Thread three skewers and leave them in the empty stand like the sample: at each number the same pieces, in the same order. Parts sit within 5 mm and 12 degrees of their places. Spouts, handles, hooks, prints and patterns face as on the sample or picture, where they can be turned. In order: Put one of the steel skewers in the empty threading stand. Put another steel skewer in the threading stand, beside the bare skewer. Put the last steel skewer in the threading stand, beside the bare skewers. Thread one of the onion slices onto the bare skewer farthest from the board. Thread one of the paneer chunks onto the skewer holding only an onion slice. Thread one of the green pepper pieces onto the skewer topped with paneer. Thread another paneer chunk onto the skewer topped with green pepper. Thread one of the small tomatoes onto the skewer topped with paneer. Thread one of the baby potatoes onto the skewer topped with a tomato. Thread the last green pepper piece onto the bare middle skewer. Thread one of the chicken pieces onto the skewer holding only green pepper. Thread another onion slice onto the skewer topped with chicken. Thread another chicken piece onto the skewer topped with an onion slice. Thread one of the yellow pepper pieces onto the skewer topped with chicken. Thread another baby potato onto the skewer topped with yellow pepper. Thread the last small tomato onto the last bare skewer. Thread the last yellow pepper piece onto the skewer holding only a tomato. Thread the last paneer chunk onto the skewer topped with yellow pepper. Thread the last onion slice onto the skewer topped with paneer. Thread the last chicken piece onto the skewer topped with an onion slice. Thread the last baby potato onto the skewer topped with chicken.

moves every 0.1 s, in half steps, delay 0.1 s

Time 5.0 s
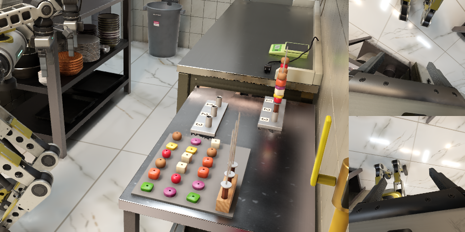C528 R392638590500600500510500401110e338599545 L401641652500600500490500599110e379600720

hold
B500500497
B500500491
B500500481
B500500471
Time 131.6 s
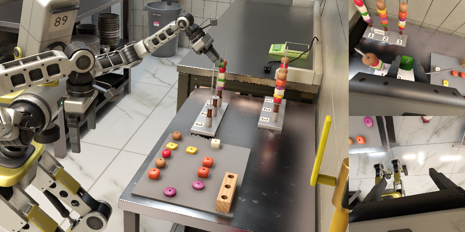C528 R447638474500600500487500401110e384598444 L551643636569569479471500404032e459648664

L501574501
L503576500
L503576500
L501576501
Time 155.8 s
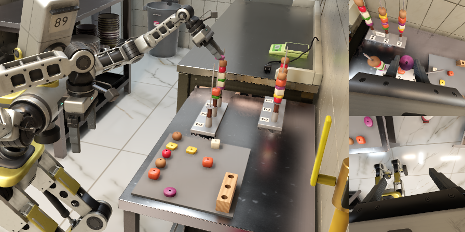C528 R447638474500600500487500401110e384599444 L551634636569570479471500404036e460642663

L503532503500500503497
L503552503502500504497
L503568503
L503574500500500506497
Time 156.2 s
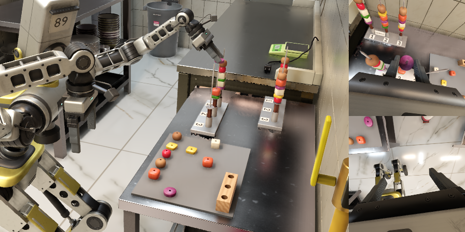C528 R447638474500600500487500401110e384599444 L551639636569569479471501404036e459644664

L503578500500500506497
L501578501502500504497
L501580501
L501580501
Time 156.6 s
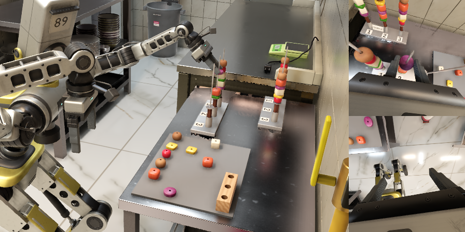C528 R447638474500600500487500401110e384599444 L551651636569569479471501404036e455650667

L501580501
L501578501
L501568501
L501554501500500506497
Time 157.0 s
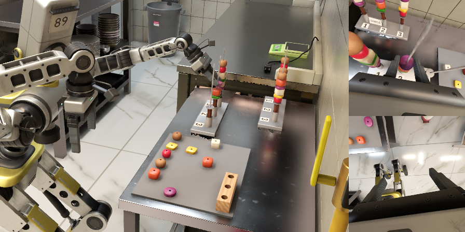C528 R447638474500600500487500401110e384599444 L551662636569569479471501404036e451654670

L500536500500500506497
L499524501502500504497
hold
hold
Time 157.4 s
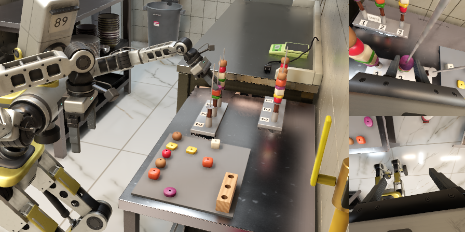C528 R447638474500600500487500401110e384599444 L551667636569569479471500404036e450655671

L501518501500500506497
hold
hold
L500518500502500504497
L500518500502500504497
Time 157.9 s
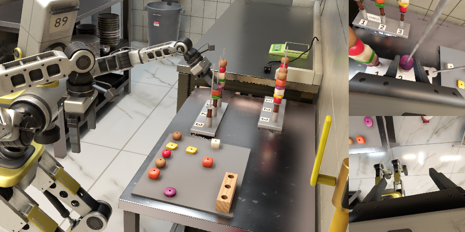C528 R447638474500600500487500401110e384599444 L551667636569569479471500404036e450655671

hold
L500510500502500504497
L500502500502500504515
hold
L500500500
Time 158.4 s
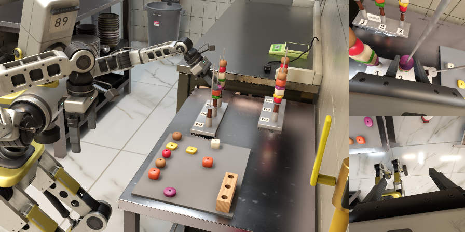C528 R447638475500600500487500401110e384599444 L551667636568570479471501404036e450655670

hold
L496498502
L473500508
L445502514
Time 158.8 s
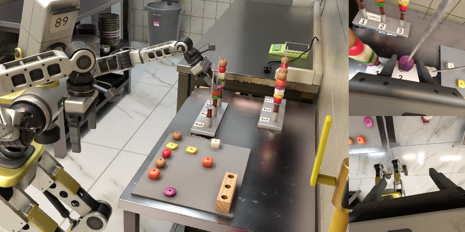C528 R447638475500600500487500401110e384599444 L551667636568571480471501404051e451655670

L420502510
L411506493
L419512457499500501500
L438516423
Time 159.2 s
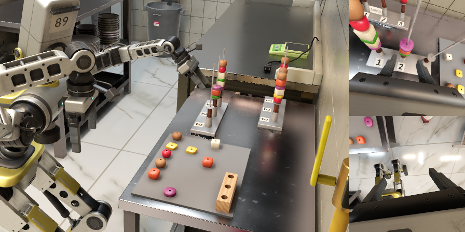C528 R447638475500600500487500401110e384599444 L536667637568570480471501404051e437652678

L455518402
L463518396500500500497
L466520396e545514479
L466520396
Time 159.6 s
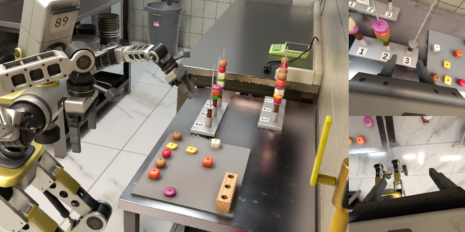C528 R447638475500600500487500401110e384599444 L524671619568571480471500404051e438653678

L466518396
L467518395
L469518396
L467518398
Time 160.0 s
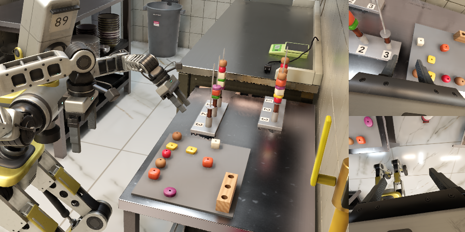C528 R447638475500600500487500401110e384599444 L517675597568571480471500404048e450658670

L466518396500500500497
L466518396500500500497
L466520396e565516407
L466518396
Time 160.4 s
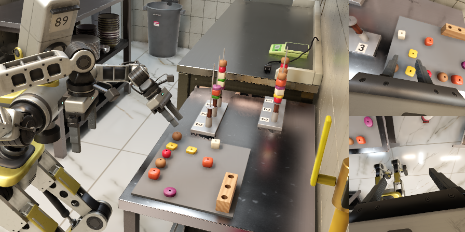C528 R447638475500600500487500401110e384598444 L510679575568570480471500404045e466664653

L466518396
L466518396e545488400
L466518396e541456404
L467518398e534444403
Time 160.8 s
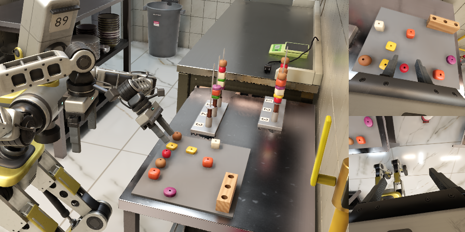C528 R447638475500600500487500401110e384598444 L502683553568571480471500404045e477665631

L467518401e524444399
L469516408499502501500e513454405
L474514426e505462425
L480510445e500480445
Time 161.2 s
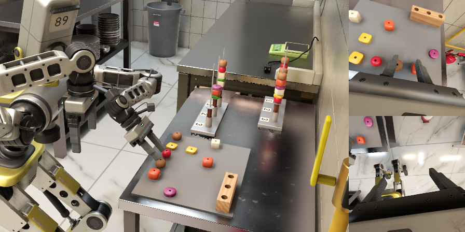C528 R447638474500600500487500401110e384598444 L495686532568570480471501404045e482654610

L489506471
L497502489
hold
hold
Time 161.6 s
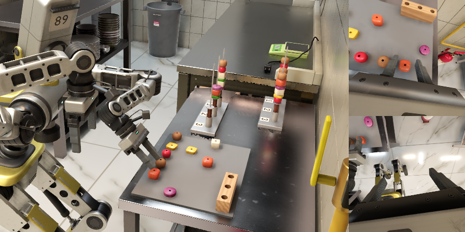C528 R447638475500600500487500401110e384598444 L492688524568571480471500404045e482651602

L500516500
L500534500500498500500
L501544501
L500544500
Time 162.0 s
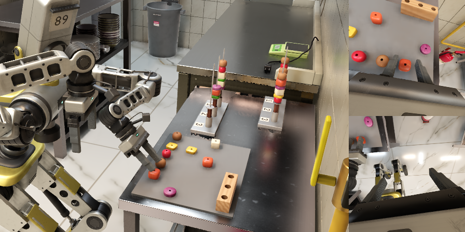C528 R447638475500600500487500401110e384598444 L492691524568571480471500404045e482653602

L500534500
L500524500
hold
hold
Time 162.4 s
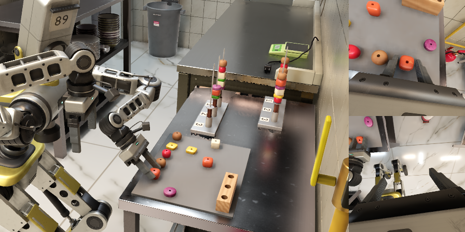C528 R447638475500600500487500401110e384598444 L492699524568571480472500404045e481657602

L500500500
L500500500500500500495
hold
hold
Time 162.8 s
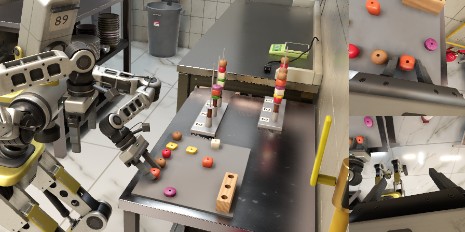C528 R447638475500600500487500401110e384598444 L492699524568571480472500404040e481657602

L500500500500500500495
hold
L500500500500500500495
hold
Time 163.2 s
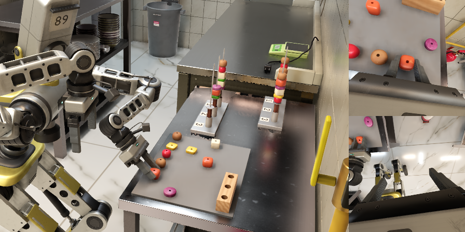C528 R447638475500600500487500401110e384598444 L492699524568571480472500404035e481657602

hold
L500486500
L500460500500500500495
L502434507
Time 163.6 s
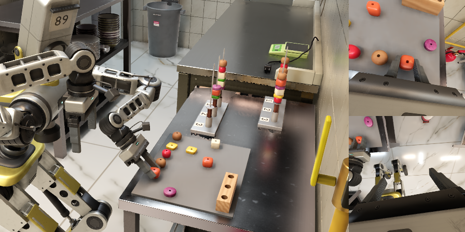C528 R447638475500600500487500401110e384598444 L492697524568571480472500404033e481657602

L506416520
L514412541
L522422564
L528436581
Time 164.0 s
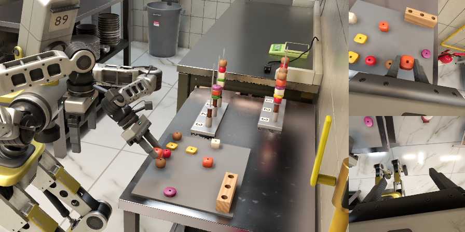C528 R447638474500600500487500401110e384598444 L494680530568571480471500404033e482649607

L531448590e489472602
L533454594
L533456597
L533456597
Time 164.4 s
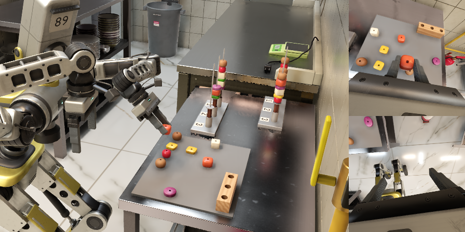C528 R447638475500600500487500401110e384599444 L501669549568571480471500404033e480643627

L531456595
L531456595
L533456597
L533458597
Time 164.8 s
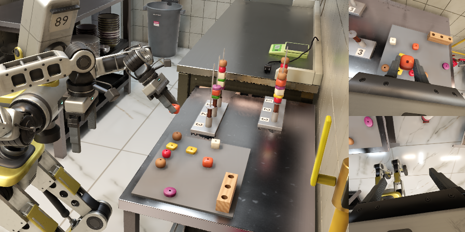C528 R447638475500600500487500401110e384598444 L508659570568571480471500404033e472642648

L533458597
L533456594e442494561
L534456595e445490550
L534456595
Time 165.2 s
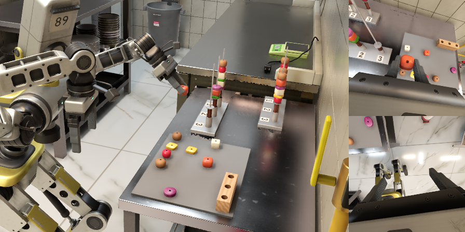C528 R447638475500600500487500401110e384598444 L515650590568571480471500404033e460641663

L537456595
L540458592
L542458592
L547458591
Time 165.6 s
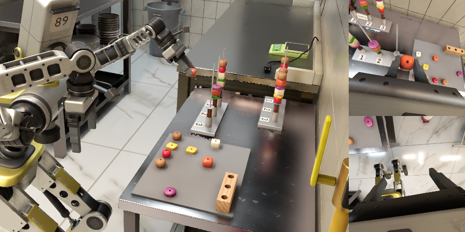C528 R447638475500600500487500401110e384599444 L523641610568571479471500404033e451641670

L548456589
L549458585
L551460581501500499500
L547466569
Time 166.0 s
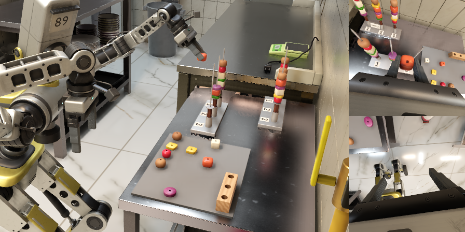C528 R447638475500600500487500401110e384599444 L534632629568571479471499404033e450639671

L537472554
L525482535
hold
hold
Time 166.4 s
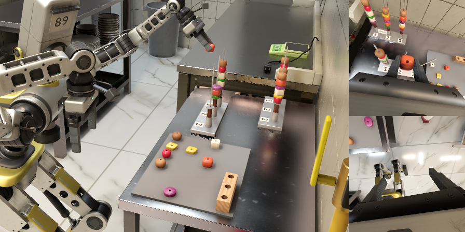C528 R447638475500600500487500401110e384599444 L541627639568571479471500404033e453637668

hold
hold
L529502492500500500504
L555504486
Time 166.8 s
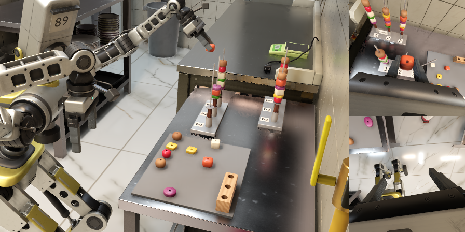C528 R447638475500600500487500401110e384599444 L541627639568570480471500404033e453637668

L552508483
L532508489500500500500
L514510497
L504514498
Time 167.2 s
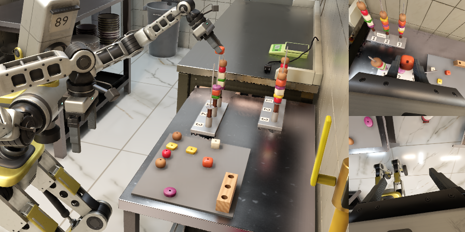C528 R447638475500600500487500401110e384599444 L551628636568571479471500404033e460635662

L500518500
L501522501
L501530501
L503540503
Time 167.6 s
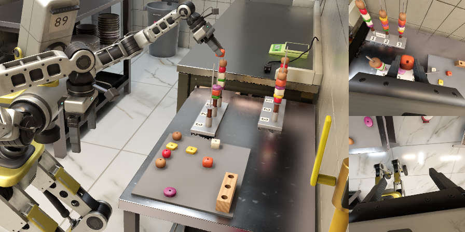C528 R447638474500600500487500401110e384599444 L551631636569570479471500404033e459637663

L503538506
hold
hold
hold
L506544503
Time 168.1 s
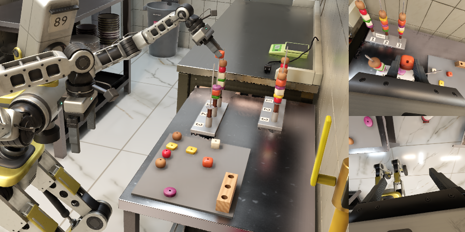C528 R447638474500600500487500401110e384599444 L551632636570568479471500404033e458639665

L507556504
L507552507
hold
hold
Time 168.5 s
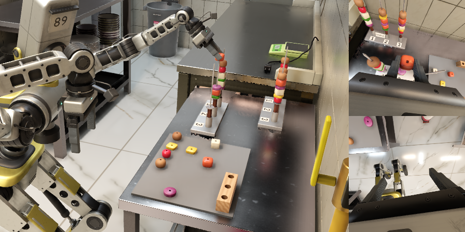C528 R447638474500600500487500401110e384599444 L551635636570568479471500404033e457640665

hold
L504552501
L503572500e489516512
L503590503e481520518
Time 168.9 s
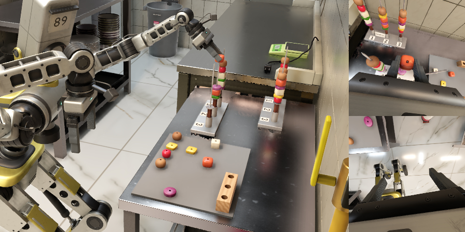C528 R447638474500600500487500401110e384599444 L551638636570568479471500404033e456641666

L504598504e482524516
L504602504e485530513
L503604503
L503604503
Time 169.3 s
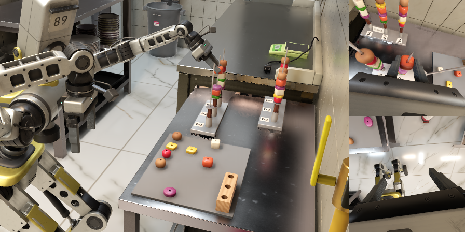C528 R447638474500600500486500401110e384598444 L551650636571568479471500404033e452645669

L503602503
L503590503
L500574503
L500554503
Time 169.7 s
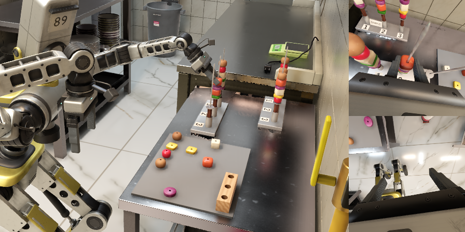C528 R447638474500600500487500401110e384598444 L551662636570568479471500404033e449649671

L500542503
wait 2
L500522500
L499506499502500510516
L499502499
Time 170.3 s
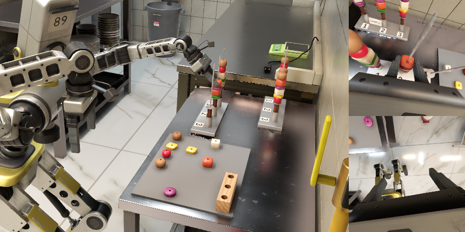C528 R447638474500600500487500401110e384598444 L551663636570568479471500404033e449649672

hold
hold
L496500502
L473500508
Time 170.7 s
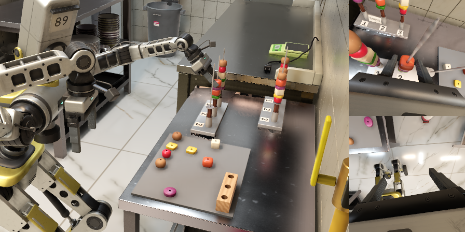C528 R447638475500600500487500401110e384598444 L551663636568571479471500404049e450649671

L444500513
L418504508
L409512491500502500500
L421522456500504500500
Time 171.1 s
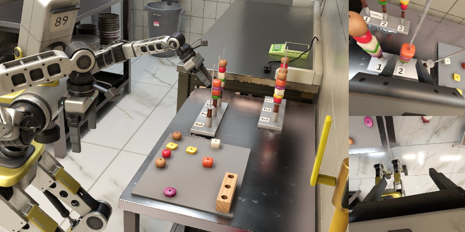C528 R447638475500600500487500401110e384598444 L540664638568571479471500404049e441648677

L441532423500506500497
L462538401
L473536395500506500500
L483536393499506501500e550510479
